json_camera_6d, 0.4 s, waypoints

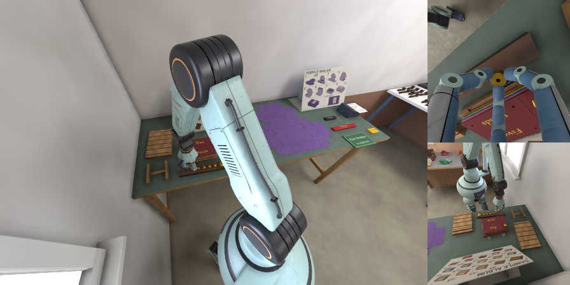R -124 125 766, 1 65 76, -60 -61 52, 19, tips 0 -18 146, 14 9 146, -16 9 146. Base. Head -43 50. Camera 731, 0 -65 -76
{"arm": {"position": [-0.124, 0.125, 0.766], "rotation": [-0.799, 0.461, -0.386, -0.601, -0.606, 0.521], "gripper": 0.019, "thumb": [0.000, -0.018, 0.146], "index": [0.014, 0.009, 0.146], "middle": [-0.016, 0.009, 0.146]}, "base": [0.000, 0.000, 0.000], "head": [-0.757, 0.865]}

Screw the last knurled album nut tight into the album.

{"arm": {"position": [-0.137, 0.095, 0.758], "rotation": [-0.212, 0.742, -0.636, -0.977, -0.156, 0.143], "gripper": 0.004, "thumb": [0.000, -0.007, 0.142], "index": [0.001, 0.000, 0.139], "middle": [-0.001, 0.000, 0.139]}, "base": [0.000, 0.000, 0.000], "head": [-0.755, 0.865]}
